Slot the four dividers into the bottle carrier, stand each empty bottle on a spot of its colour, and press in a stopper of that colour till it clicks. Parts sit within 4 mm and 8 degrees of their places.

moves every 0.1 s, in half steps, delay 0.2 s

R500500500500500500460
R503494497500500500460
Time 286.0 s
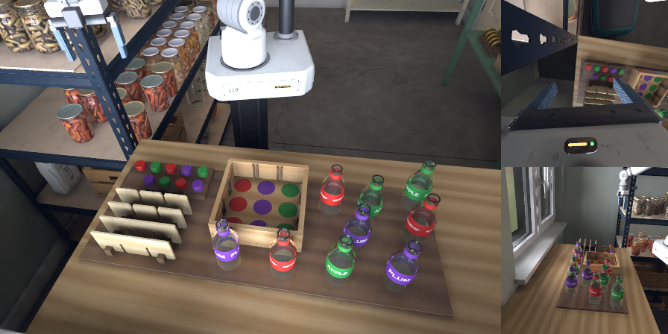C547 R411594427500600500600500504110e475502485

R504486493500500500460
R509494479500496500460
R516516464500488500460
R521536455500478500460
R521546455500470500460
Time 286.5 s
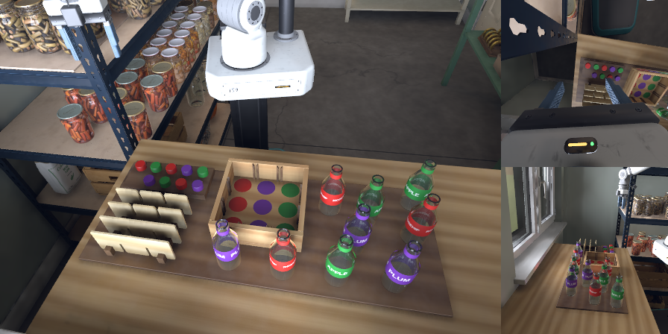C547 R413594423500600500600500508071e475502484

R521550458500464500466
R521552458500462500500
R520552457500462500500
R520550457498462499500
R520550457498462499500
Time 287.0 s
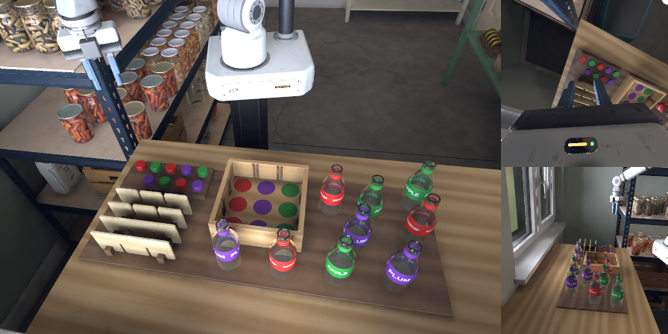C547 R419607411500600501592500538028e471505474

R521550458500462500500
R520552457500462500500
R520552457500462500500
R520552460498462499500
R521550458497462500500
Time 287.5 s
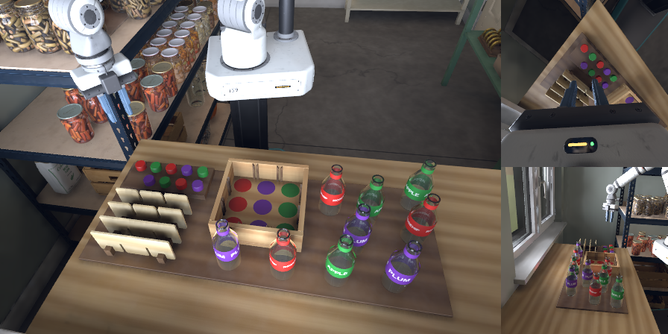C547 R424622399500600501571499570028e467510463

R521550458499462502500
R520552457500462500500
R520552457500462500500
R519552458500462500500
R520552460500462500500
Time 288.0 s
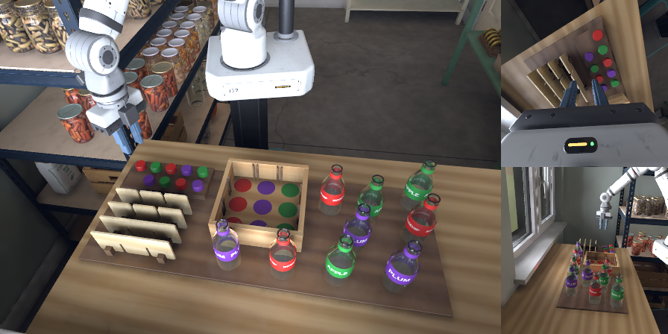C547 R429634389500600501546499589028e465517451

R520554460498462499500
R516554464498470499500
R513550472500482500500
R510538482499492502500
R505522491
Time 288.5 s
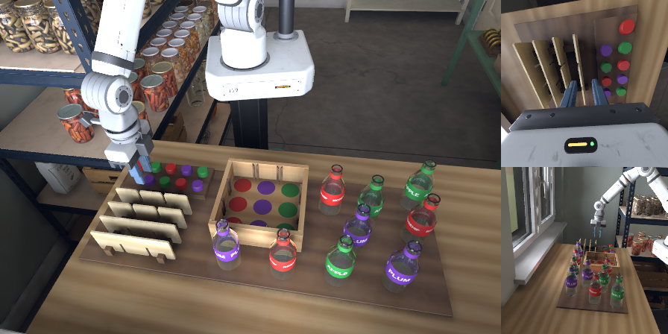C547 R434650378500600501518499598028e463526439

R501508498
hold
hold
R499502502
R497512500
R496528499
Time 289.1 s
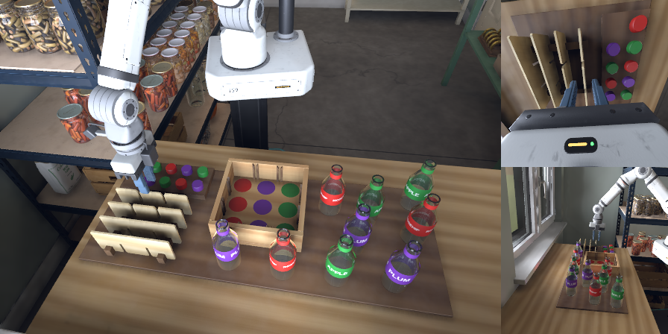C547 R434651378499600500518500598028e463528437

R496546499
R498556499
R502552501
R502538501
R500520500
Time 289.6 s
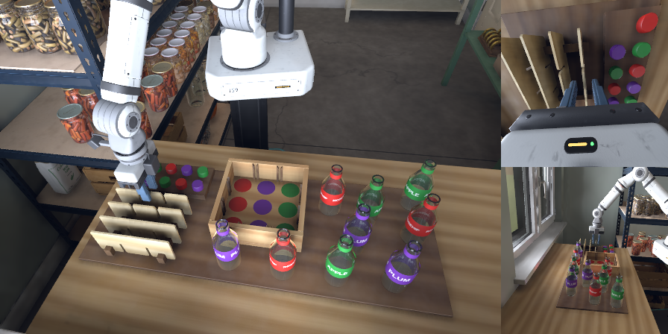C547 R434663377500600500518500598028e460534432

hold
R500500500
hold
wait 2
R500500500500500500471
hold
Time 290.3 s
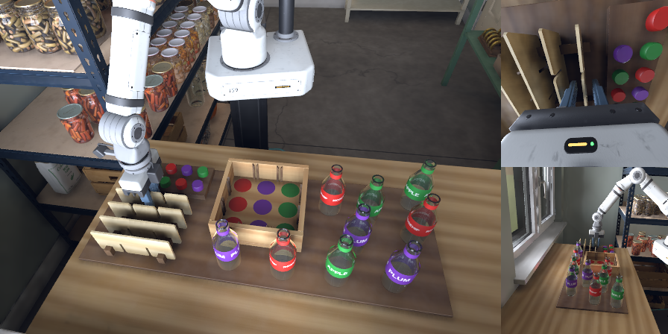C547 R434665377500600500518500598028e460536431

hold
hold
hold
hold
R500492500
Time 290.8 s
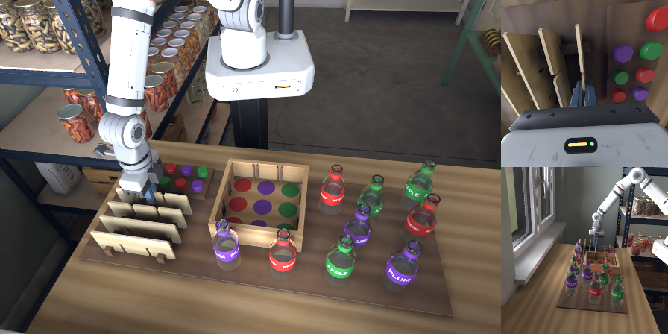C547 R434666377500600500518500598003e460536431

R500478500
R502456501
R506432502
R524420502
R553422505
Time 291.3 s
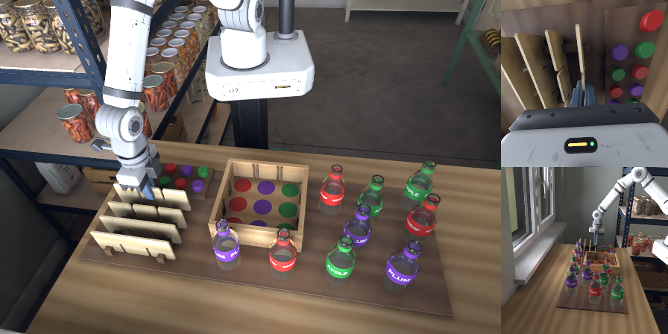C547 R435655378499600500518500598003e462531435

R580438506502498501500
R599454509502498504500
R606468509
R609478509500500503500
R609484509500500503500
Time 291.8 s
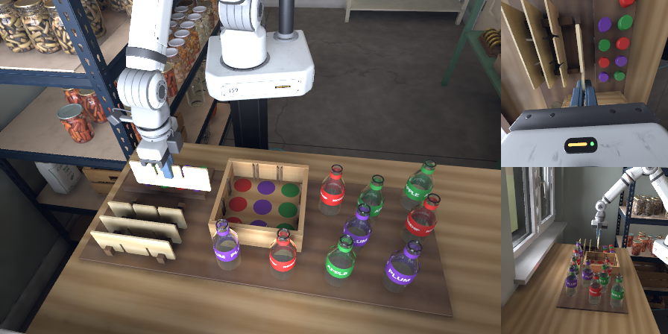C547 R458642379497600500517500599003e476519443

R610486510500500503500
R610486510502500504500
R610484510
R609490509500500503500
R606500509500500503500
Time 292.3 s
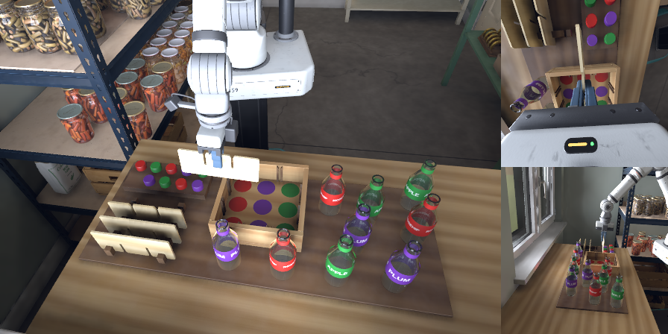C547 R484638382493600501517500599003e490515447

R589512508
R560524505
R532526503
R514520501
R504510501500500500500
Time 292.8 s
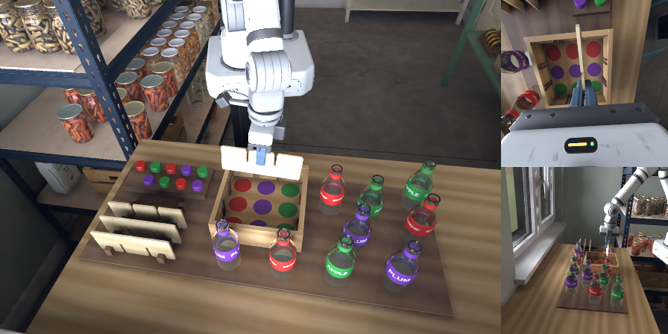C547 R504642383492600501517500599003e500516446

hold
hold
hold
R497510497
R498522496502502501500
R500526497
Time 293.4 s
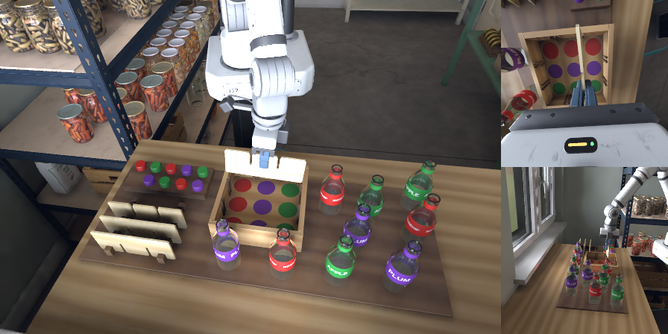C547 R504644383492600501517500599003e500517444

R501522498
R502516501498500499500
R500514500498500496500
R498514499498500493500
R497514500499500492500
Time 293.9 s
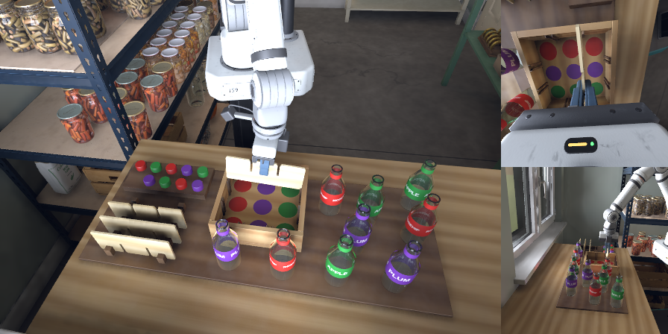C547 R504649383492600501518500598003e501520441

R497520500499500492500
R497530500498500493500
R497540500498500496500
R497544500500500497500
R499540502
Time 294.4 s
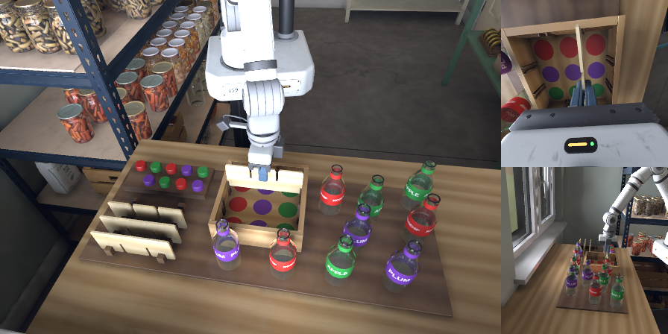C547 R503656383499600500518500598003e499523437

R499530502
R500514500
R500504500
hold
hold
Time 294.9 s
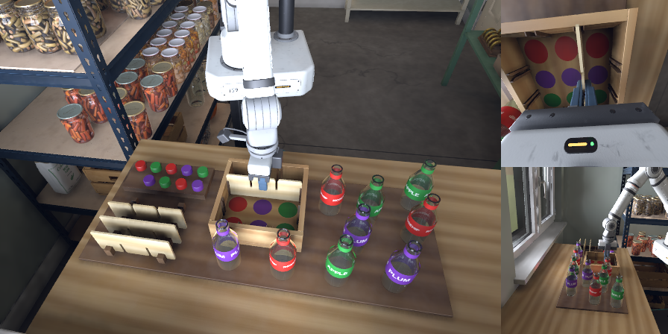C547 R503663383500600501518500598003e499526433

R500500500500500500525
hold
hold
hold
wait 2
R500494500
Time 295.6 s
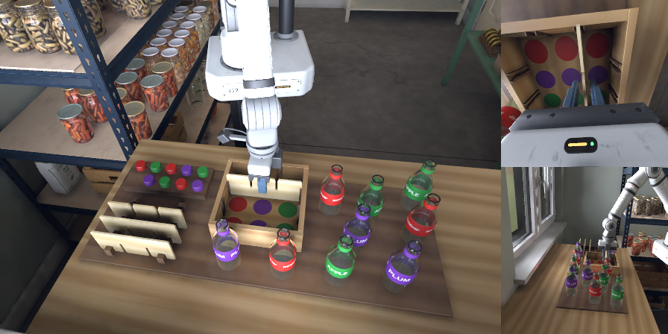C547 R503663383500600501518499598028e499526433

R500482500
R500460500
R499438502
R493428499
R480436496
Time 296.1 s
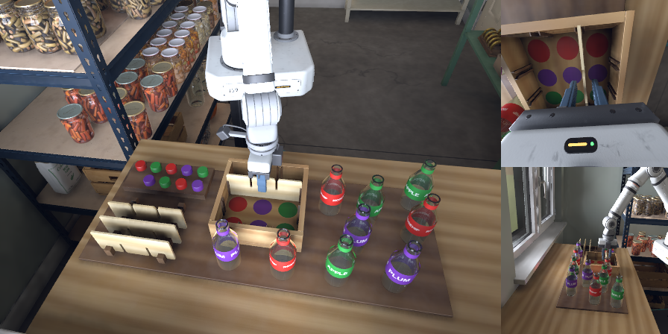C547 R503655383500600500518500598028e498522438

R454456490
R424476482
R404490478
R397500478
R397504478499500502500
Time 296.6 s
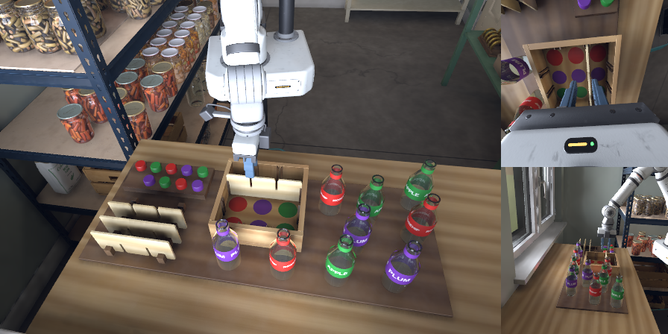C547 R489645380500600501518499598028e491518442

R397506478
R395506476
R395506476
R397506478500500500500
R398504476
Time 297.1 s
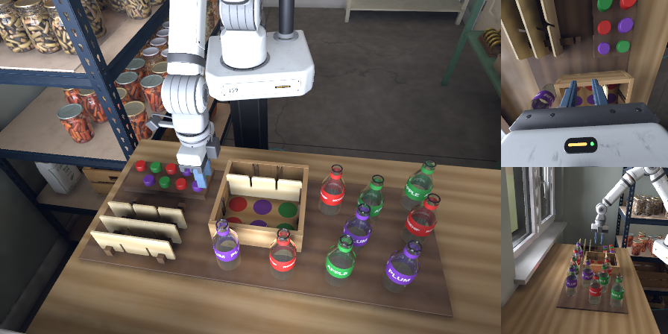C547 R464646374500600500518500598028e477523438

R400506477
R404510478
R419514482
R443518487
R467518493
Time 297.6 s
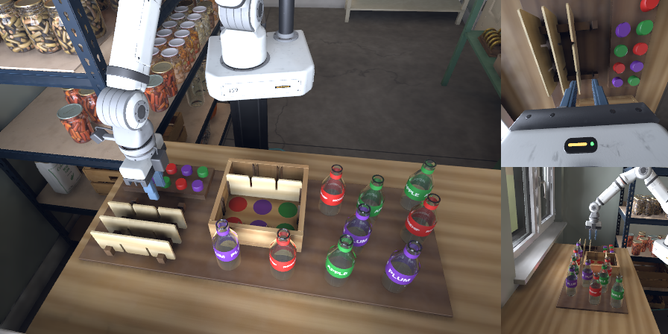C547 R436648368500600500518500598028e464531434

R487512497
R496506499
hold
hold
R502500501
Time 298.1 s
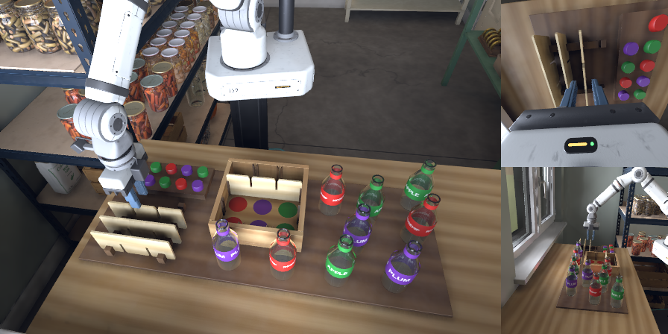C547 R432651367500600500518500598028e462534432

hold
R502506501
R500520500498500499500
R500538500
R500554500
R500556500
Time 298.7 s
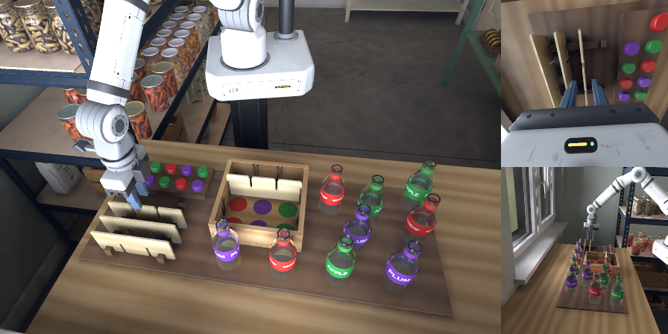C547 R432655367500600500518500598028e461535430

R500546500
R500528500
hold
hold
hold
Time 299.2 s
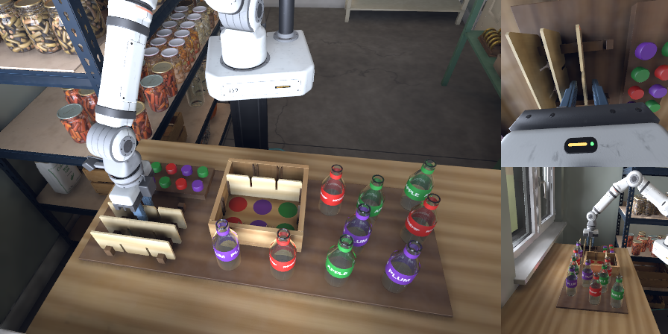C547 R432665367500600500518500598028e459541427

hold
R500500500500500500472
hold
hold
hold
hold
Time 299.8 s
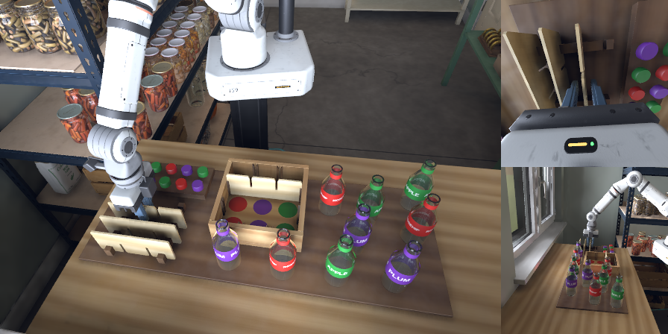C547 R432665367500600500518500598015e459541427

hold
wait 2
R499498502
R500486500
R500470500
R503442500
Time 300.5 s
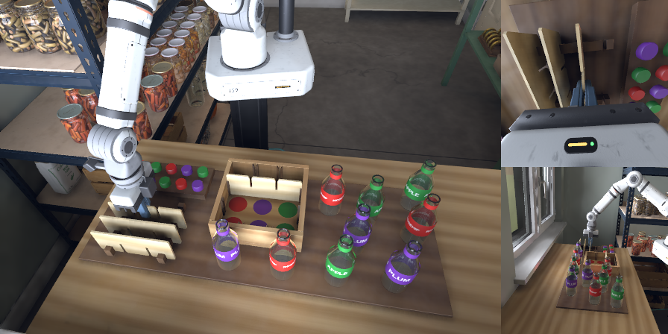C547 R432665367500600500518500598003e459540427

R509422502
R531410500502500501500
R557416500500500503500
R582434500502500504500
R597454502502500504500
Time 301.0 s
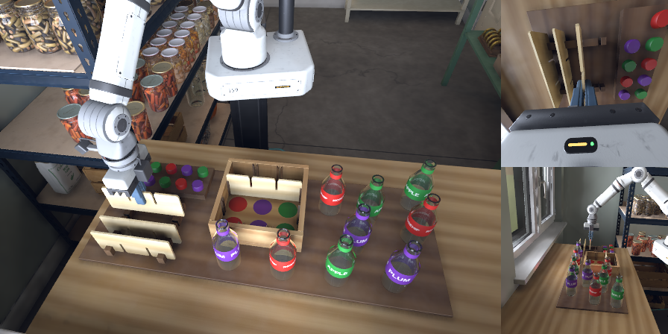C547 R436648367499600500518500598003e466529434

R607472499
R609484499500500503500
R610494502
R610500502502500504500
R611500500
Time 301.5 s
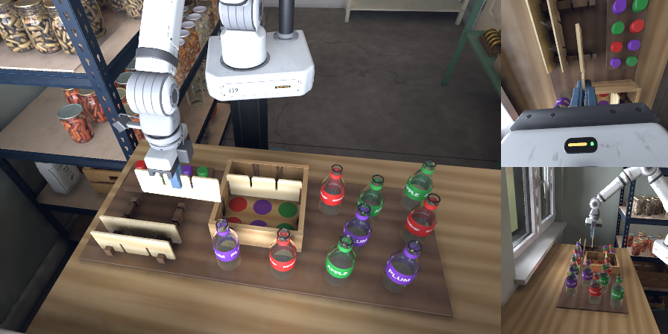C547 R465639367495600500518500598003e481522438

R611502500500500503500
R608504501500500503500
R600508502
R580514501502498501500
R552518499
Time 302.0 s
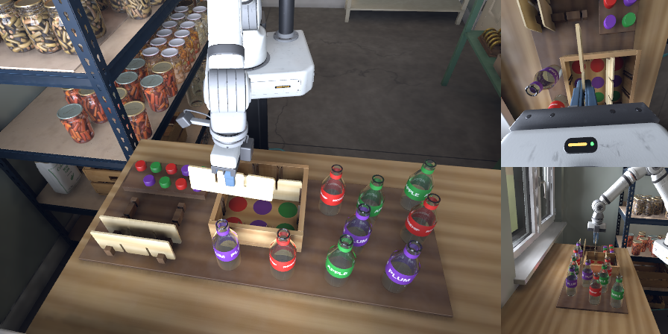C547 R493640367492600501518500598003e495522438

R526516500
R510512500
hold
hold
hold
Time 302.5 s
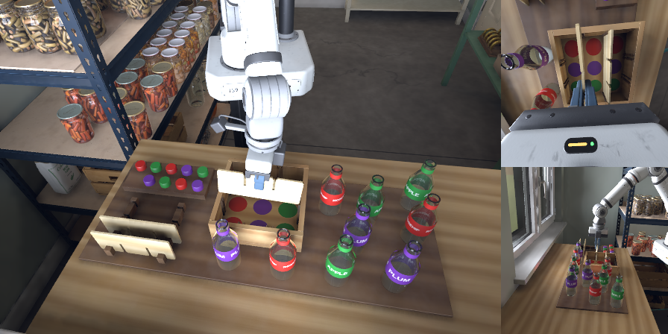C547 R501643367492600502517500599003e499524436

hold
R499510502500502500500
R500522500
R500526500
R501522498
R503516500498500499500
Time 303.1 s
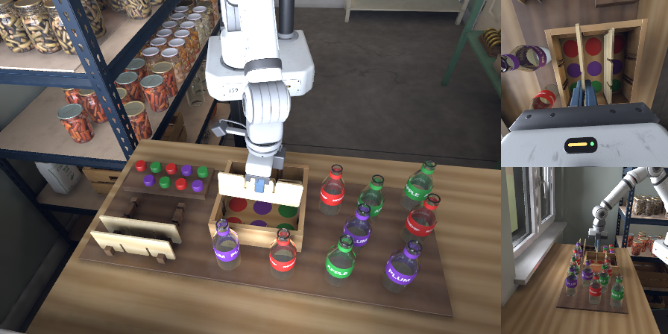C547 R501647367492600502518500598003e499525434

R503512500498500496500
R500512500498500493500
R497514500499500492500
R497522500499500492500
R496530502499500492500
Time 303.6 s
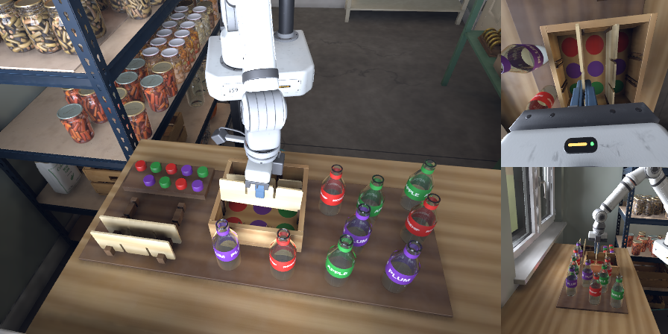C547 R501651367496600501518500598003e498527432

R496540502
R497546500498500499500
R500540500
R499530502
R500514500500500500500
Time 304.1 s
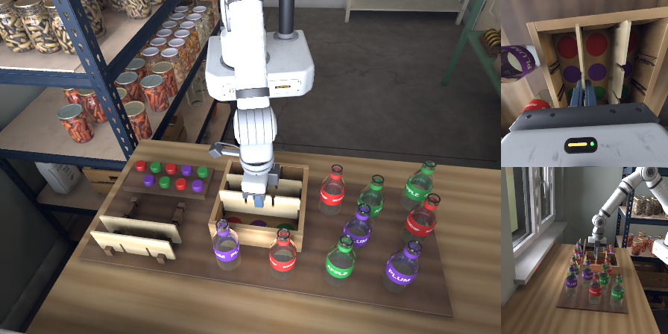C547 R500661367500600500518500598003e497532427

hold
hold
R500500500500500500525
hold
hold
hold
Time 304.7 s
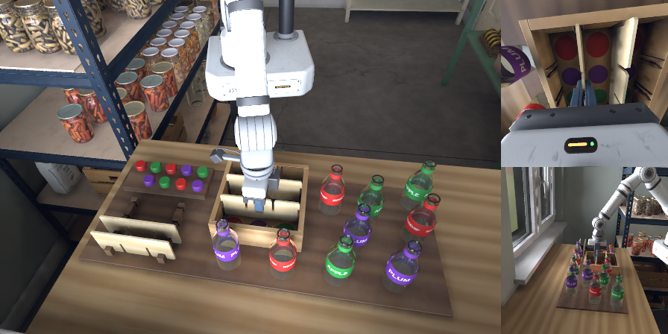C547 R500662367500600500518500598004e497533426

hold
hold
R499492502
R499478502
R500456500
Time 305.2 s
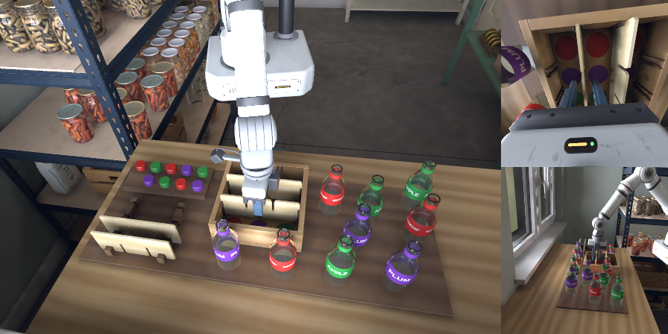C547 R500662367500600500518500598028e497532427

R502432501
R488424498
R465436495
R434460490
R408484486
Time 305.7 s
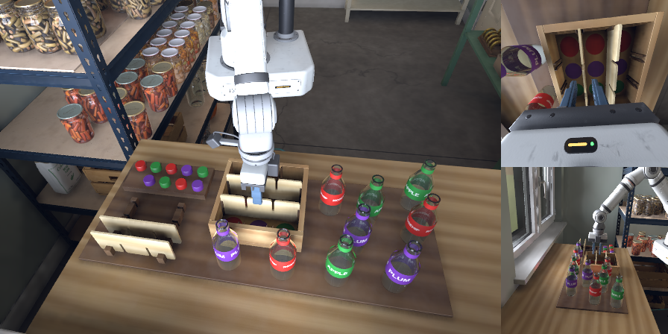C547 R497647367500600500518500598028e495525434

R392496484
R386504481
R385506483
R386508484
R386506484
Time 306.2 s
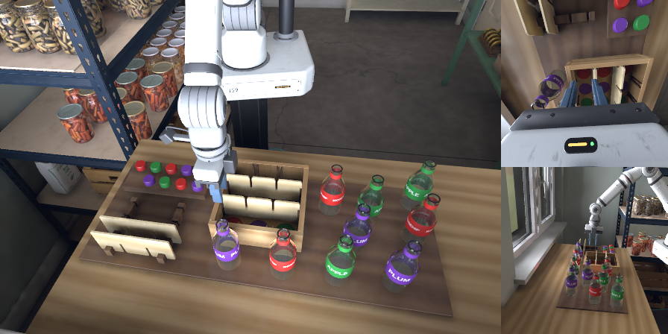C547 R473645363501600500518500598028e482527433

R386506484
R387506483
R390508482
R403514485
R428518490
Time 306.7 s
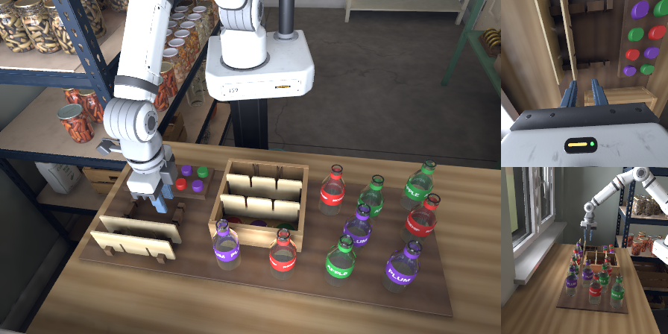C547 R443647359501600500518500598028e466534429

R458518494
R481514498
R496510499
R500504500
hold
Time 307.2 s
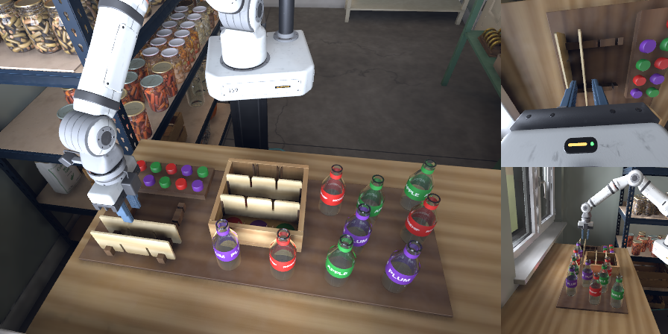C547 R430651357500600500518500598028e460540427

hold
hold
R501514498
R501528498
R500546500
